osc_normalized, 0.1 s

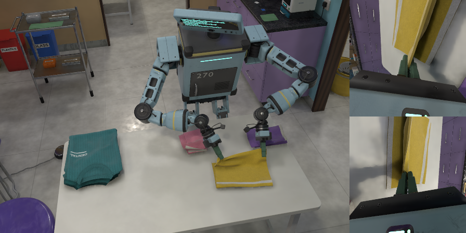R 510 -58 864, 60 35 -72, 70 21 68, 4. L 538 161 866, 70 -10 -71, -70 9 -71, 3. Base. Camera 1656 -416 2172, -75 9 -65, 15 99 -5

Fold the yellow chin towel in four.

[-0.023, 0.002, -0.041, -0.007, -0.017, 0.005, 1.00, -0.014, 0.001, -0.048, -0.001, -0.018, 0.002, 0.95, 0.000, 0.000, 0.000]
